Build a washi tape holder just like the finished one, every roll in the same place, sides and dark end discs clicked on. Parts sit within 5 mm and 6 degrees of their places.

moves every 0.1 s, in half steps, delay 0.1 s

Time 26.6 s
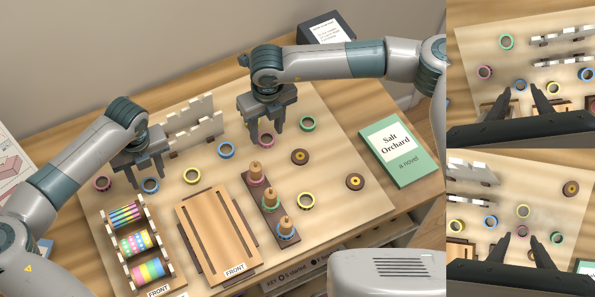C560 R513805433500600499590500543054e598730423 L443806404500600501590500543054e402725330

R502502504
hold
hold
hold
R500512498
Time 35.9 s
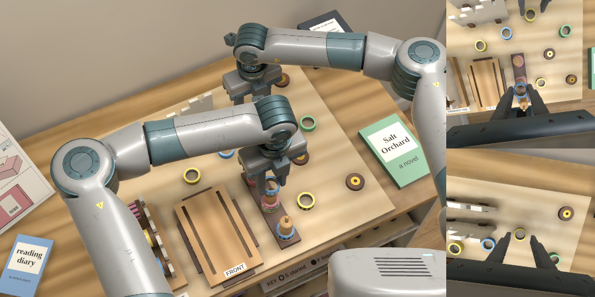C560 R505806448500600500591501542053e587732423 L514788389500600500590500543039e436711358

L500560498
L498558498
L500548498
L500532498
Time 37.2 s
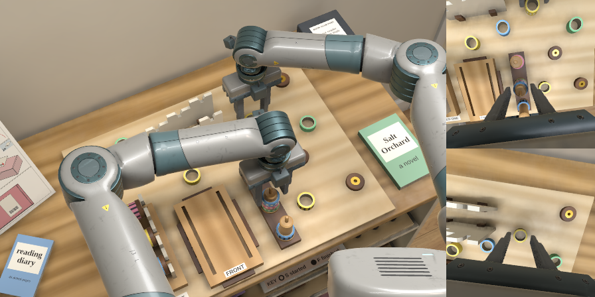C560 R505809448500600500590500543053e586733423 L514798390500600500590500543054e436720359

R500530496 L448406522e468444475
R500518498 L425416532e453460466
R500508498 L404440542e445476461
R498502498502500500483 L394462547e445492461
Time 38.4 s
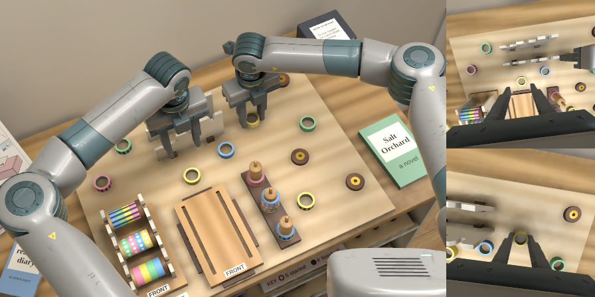C560 R505811447500600500590500543038e586735423 L464784413501600499590500543054e415713344

R512412427 L393538549
R514420407 L394544547
R517430395 L393548549
R518436387 L398552547
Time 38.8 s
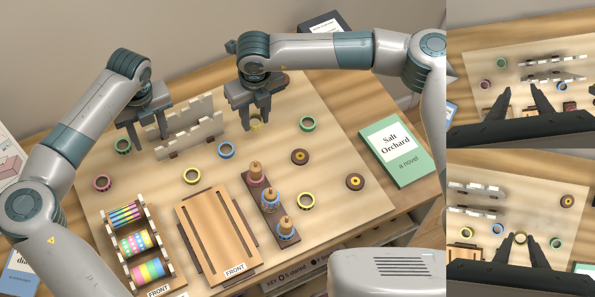C560 R507796435500600501590500543038e591726423 L444791422501600499590500543054e414718343

R518444383 L408556544
R520450379 L421556537
R520460377e500476498 L443546527
R521466375e494478499 L466534517e521520516
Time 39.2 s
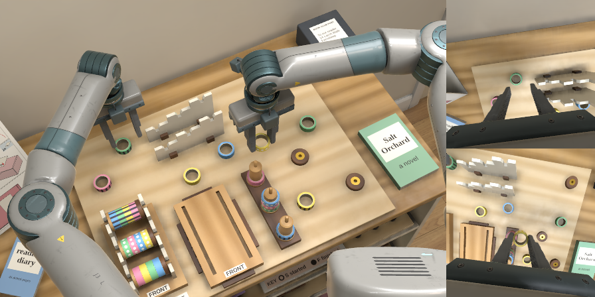C560 R510787414500600501590499543038e595721424 L427802430501600499590500543054e416725345

R518478379e484484499 L487522509
R515486391 L496510504
R513504417 L500508498
R509512447
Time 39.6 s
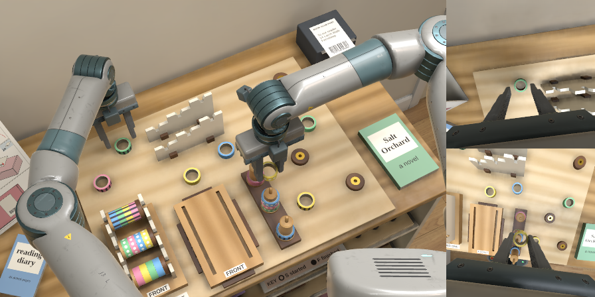C560 R513783394500600502590499543038e593717423 L424806432500600500590500543054e418728347

R504516472
R501512488
R501506494498500500500
hold
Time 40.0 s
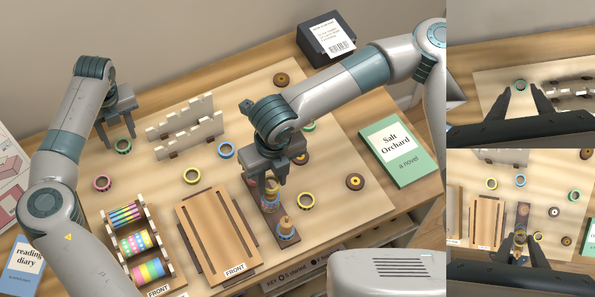C560 R514786389500600501590499543038e591719423 L424806432500600500590500543054e418728347

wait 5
L502496498
hold
hold
R502512500 L502512498
R502526500 L502528498
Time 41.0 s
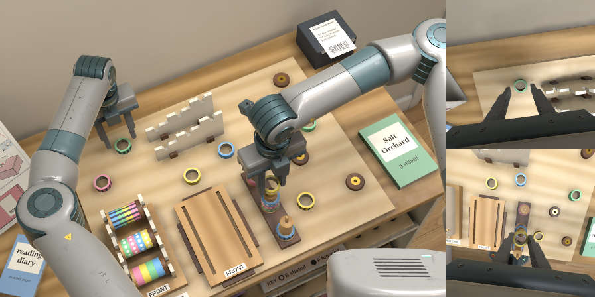C560 R514786389500600500590500543038e591719423 L424806432500600500590500543054e418728347

R502542500 L502540496
R502550498 L502538498
R502548498 L502528498
R502536498 L502518498
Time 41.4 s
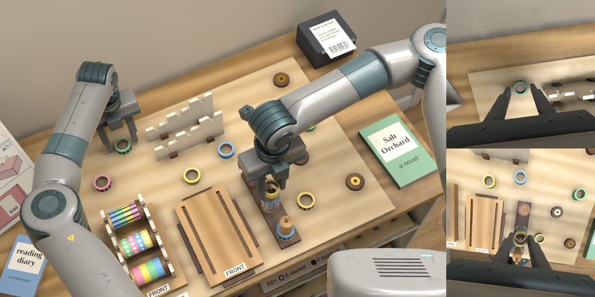C560 R514793389501600500590500543038e591724423 L424812432500600500590500543054e419732347

R502522498
R502512498
L500498496
R500502498
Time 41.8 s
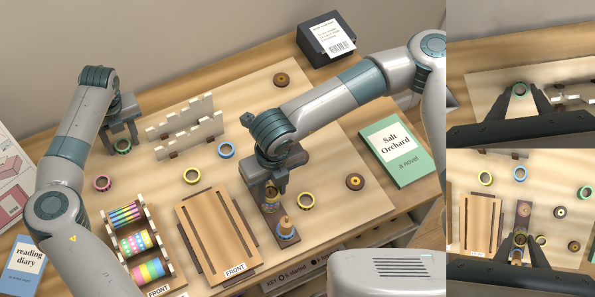C560 R514798389500600500590500543039e592727423 L425815432500600500590500543054e419733347

hold
R500498498500500502515 L500498498500500500483
hold
hold
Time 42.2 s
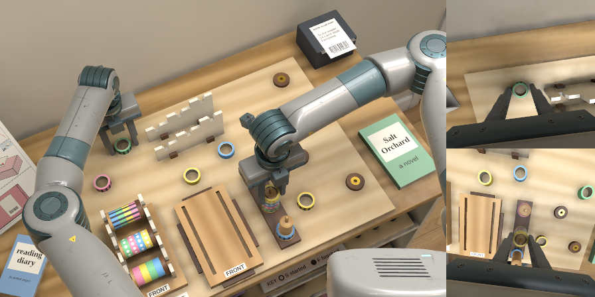C560 R514798389500600500590500543051e592727423 L424815432500600500590500543040e419733347

L502498498500500500496
hold
hold
R502496498
R502482498
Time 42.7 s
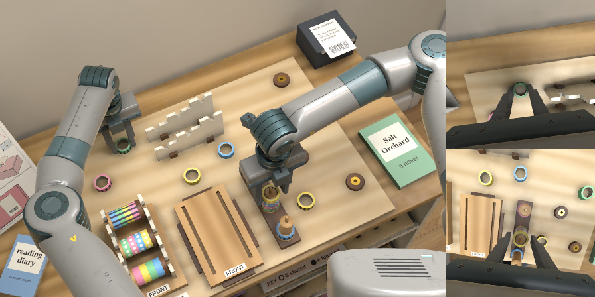C560 R514798389500600500590500543054e592728423 L424815432500600500590500543038e419733347

R504462498 L502494498
R522438504 L502482496
R545424510e546450498 L506462495
R579444521e587462497 L526438482e487464493
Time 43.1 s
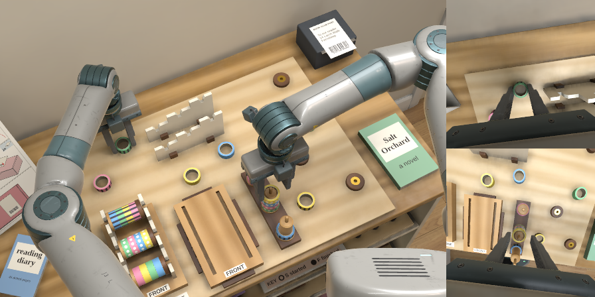C560 R516791390499600500590501543054e593724424 L425813432500600500590500543038e419733347

R606480529 L551424468e477452482
R622516532 L576424450
R624540533 L593436442
R620552532500500498500e633532469 L602446436
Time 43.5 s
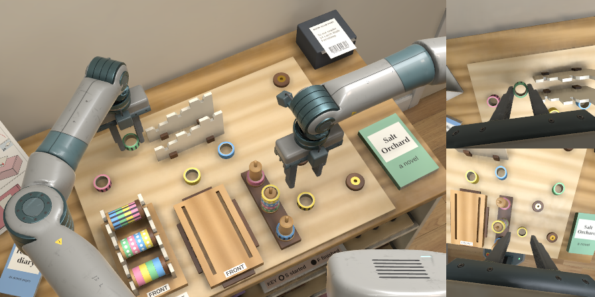C560 R535788395499600500590501543054e613721422 L434801426499600501590500543038e415725344

R616560530e626532461 L604456433
R608562529e618532456 L606462429
R598562526e602532455 L610466429
R579552521e582526461 L610470429
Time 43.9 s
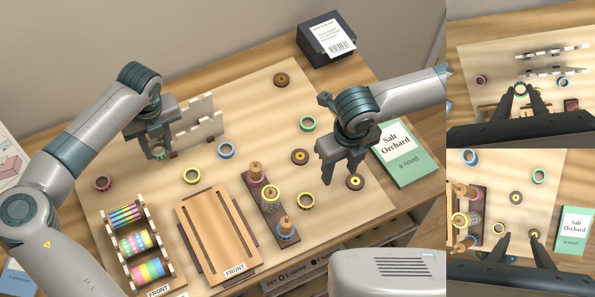C560 R555799401499600500590501543054e637727415 L453793415499600501590500543038e411718340

R553536513e553518472 L610476429
R530518507e529508484 L610476429
R516510501 L612478429
L613480427
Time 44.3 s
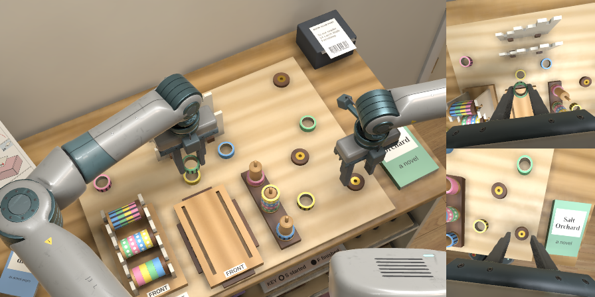C560 R565806404500600500590500543054e649730409 L473789403499600501590500543038e413715341

L613484427
L613486427
L610488429
L610492429e555488541
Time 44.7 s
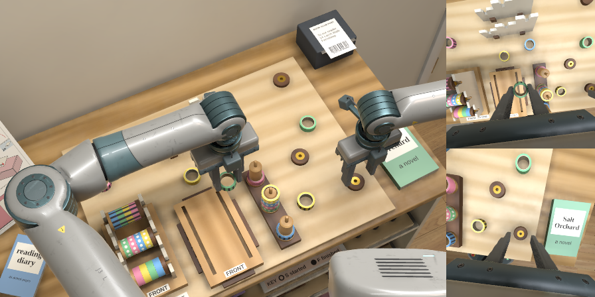C560 R565806404500600500590500543054e650730409 L493786390499600500590500543038e419712347

L610494429e563488543
L606498431e567492544
L598502436e569498542
L575504450
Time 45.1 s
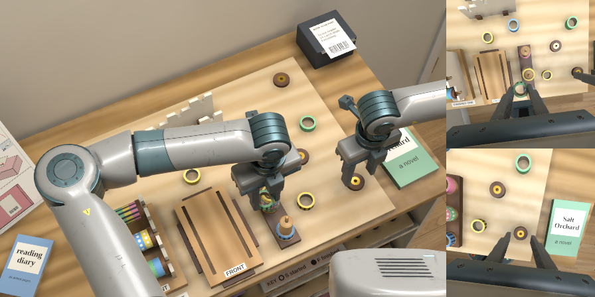C560 R565806404500600500590500543054e649730409 L513785378499600500590500543038e430710355

L551504464
L528502478
L515500487
L507500493
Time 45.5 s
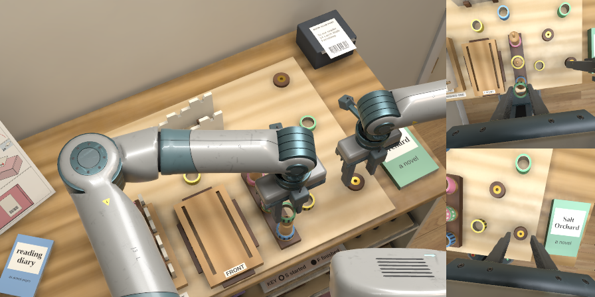C560 R565806404500600500590500543054e649730409 L522786372500600500590500543038e439710359

hold
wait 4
L498498498
L496498498
hold
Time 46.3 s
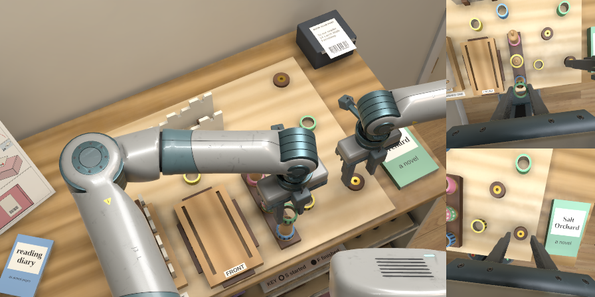C560 R565806404500600500590500543054e649730409 L523786372500600500590500543038e440710360

hold
hold
L500512496
L498528496
L498546496
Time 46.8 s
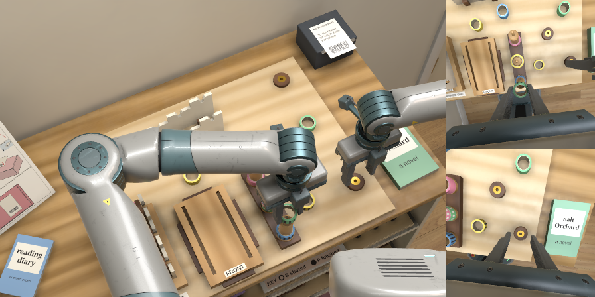C560 R565806404500600500590500543054e649730409 L522787372500600500590500543038e439710360

L498556498
L500564498
L500566498
L500554498
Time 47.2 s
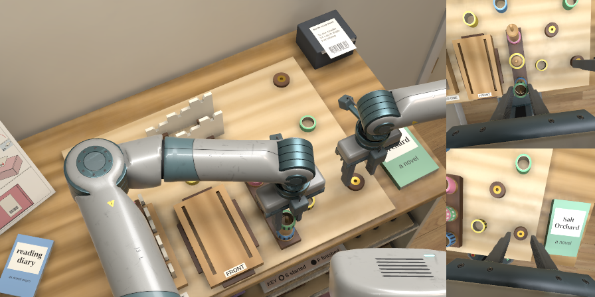C560 R565806404500600500590500543054e649730409 L522796372500600500590500543038e439717361

R500500498 L500540498
R498512500 L500524496
R498528500 L498514496
R498538500
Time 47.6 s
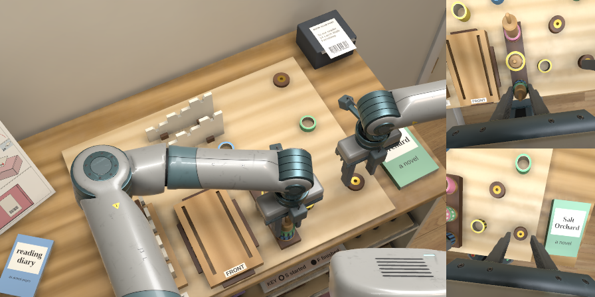C560 R565807404500600500590500543054e649730409 L522805372500600500590500543039e440723361

R500538498 L498500498502500500515
R500528498
R498518498 L500496498
R498508498 L500482498
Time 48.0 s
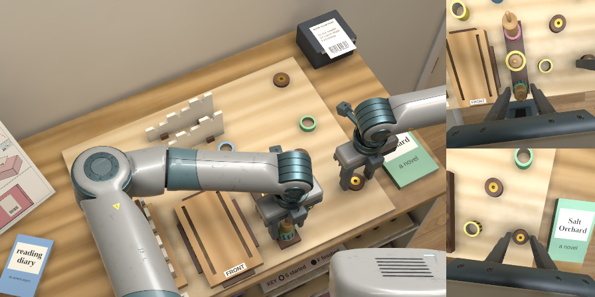C560 R565814405500600500590500543054e649734409 L522806372500600501590500543054e440723361

R498502498500502500473 L498462498
L496428500
L490402505e487430489
L470390518
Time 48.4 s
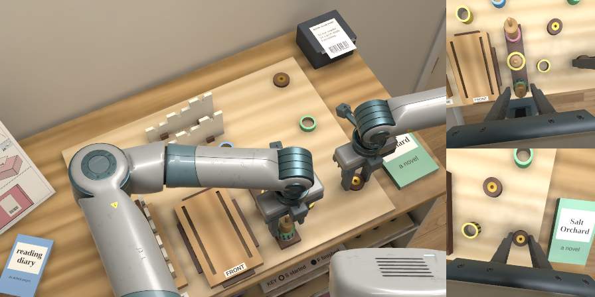C560 R565815405500600500590500543041e649735409 L522800372500600501590500543054e439720361

R500494496 L447402534
R500480496 L421440552498500500500
R494462496 L404480562
R474434494 L398518568
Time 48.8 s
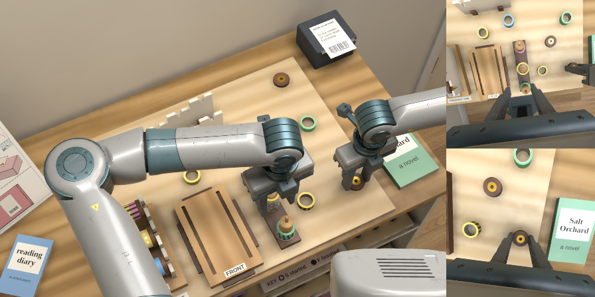C560 R565814404500600500591500542041e649734409 L514783378500600501590500543054e433708356

R449412488e451458530 L398540568
R423404481e416450543 L400554566
R404412474 L400560564
R392422471 L402564564
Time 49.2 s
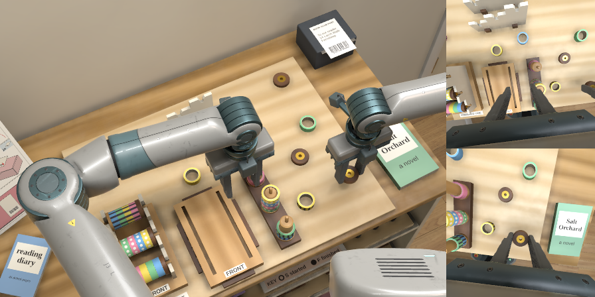C560 R558801403500600500591500542041e642728413 L496788390500600499590500543054e422714349

R386432470 L404564562
R382438470 L411560561e477538482
R380444468 L417552557e487532491
R380452468 L434540545e492520495
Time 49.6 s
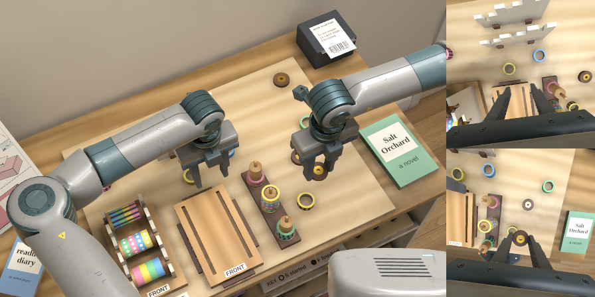C560 R538788398500600500591500542041e619721421 L479800402500600499590500543054e417722345

R388462470 L453524530e496514498
R412476476 L472510518e496510496
R439488483 L485504509
R465496489
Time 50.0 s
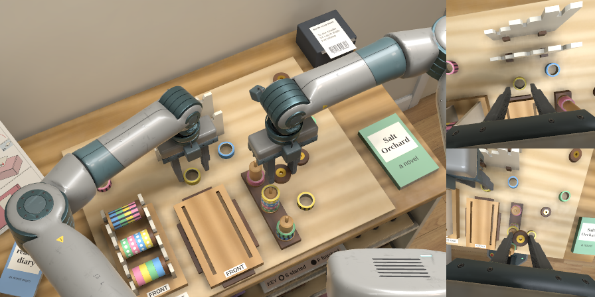C560 R518781393501600500591499542041e597716423 L469806409500600500590500543054e415724344

R482502494
hold
hold
hold
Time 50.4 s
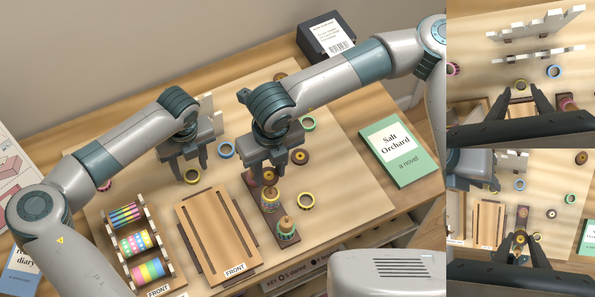C560 R513781392500600500591500543041e592716423 L468806409500600500590500543054e415725344

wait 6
L502498498
hold
hold
hold
R505512490
R508528483
R509542483
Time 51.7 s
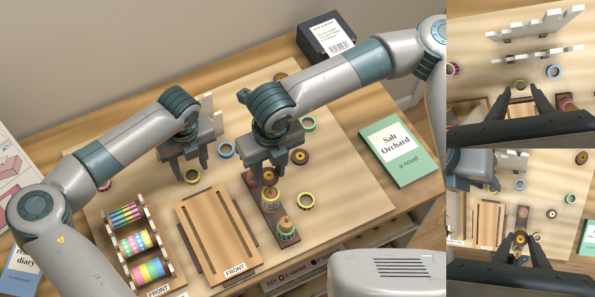C560 R513781392500600500591500542041e592717423 L468806409500600500590500543054e415725344

R507544487
R503540492e498520500
R500536496e496520500
R500534498 L500496498
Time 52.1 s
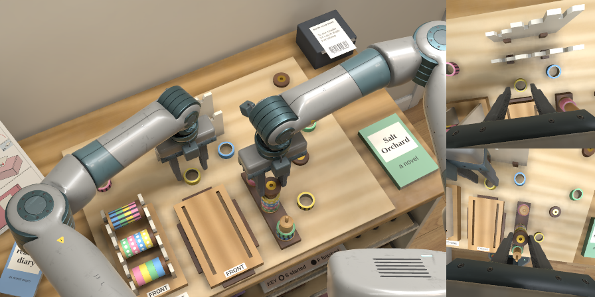C560 R514789389500600500591500542041e592721423 L468806409500600500590500543054e415725344

R500532498
R502530498
R502524498
hold
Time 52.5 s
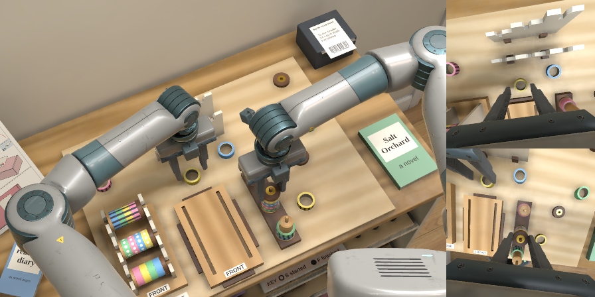C560 R514795389500600500591500543041e592724424 L468806409500600500590500543054e415725344

L500500500
hold
hold
hold
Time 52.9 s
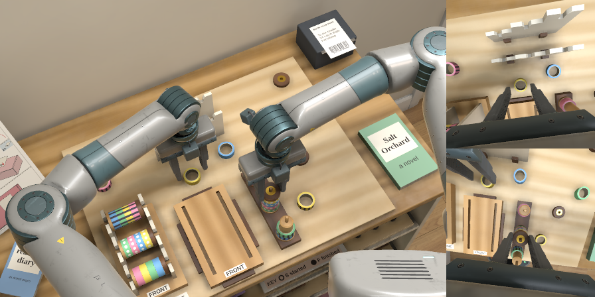C560 R514795389500600500591500543041e592725424 L468806409500600500590500543054e415725344

R502506498
R502496498
R502494498
hold
hold
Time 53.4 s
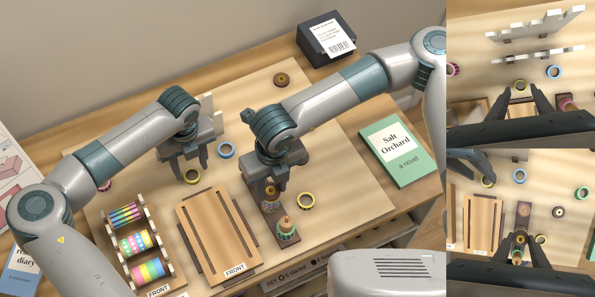C560 R514795389500600500590500543041e592725424 L468806410500600500590500543054e415725344

hold
hold
R500498498
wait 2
R500500498
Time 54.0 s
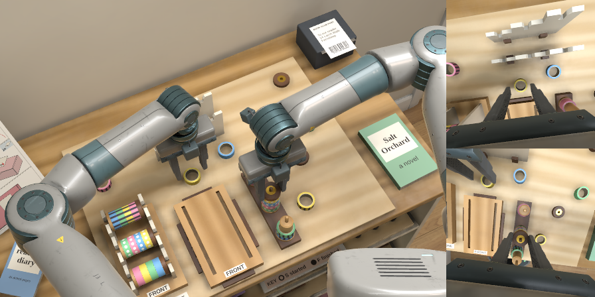C560 R514794389500600500591500542041e592724424 L468806409500600500590500543054e415725344

R500504498 L502502498
L500514498
R500502498500500500515 L500528500
L500536500
L500538500
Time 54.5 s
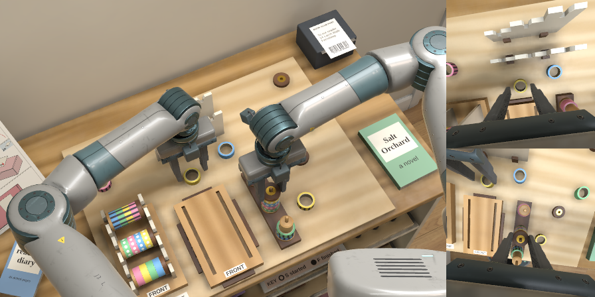C560 R514795389500600500591500543043e592725424 L468808409500600500590500543054e416726344

L500528500
R502494498 L500518498
R502482498 L500506498
R502468500 L500502498500500500482
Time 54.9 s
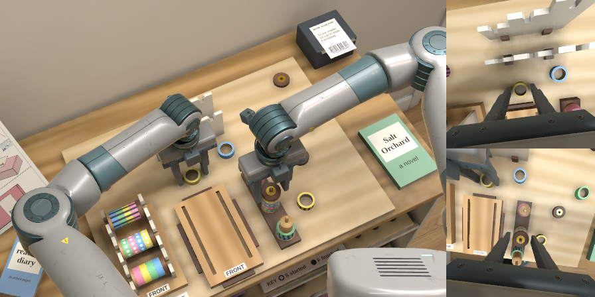C560 R514795389500600500591500543056e592725424 L468814410500600500590500543054e416730345

R509454517
R521452540
R536472573
R546500594 L502496498
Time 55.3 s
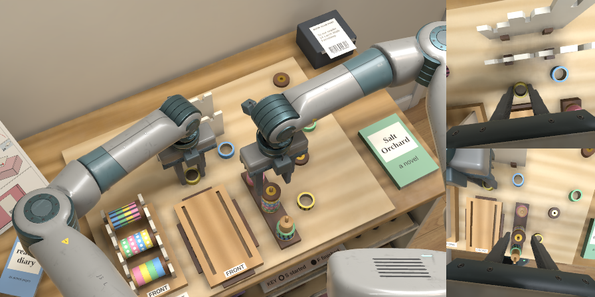C560 R516788392500600500590500543056e595721424 L468815410500600500590500543038e416730345

R551524605e575516496 L502482498
R551536607502498500497e569522496 L504464498
R551542605e559520493 L520436496
R551548603 L543416492
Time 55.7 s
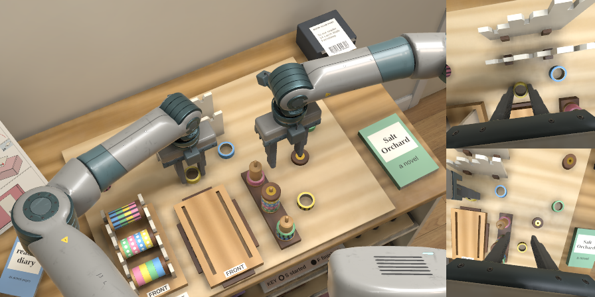C560 R524790411500600499590501543053e608722423 L469812410500600500590500543038e416728345

R549548605 L567404492
R549548603 L587408489e543446534
R548544598 L602420487e553450539
R543538588 L608430485e561456541
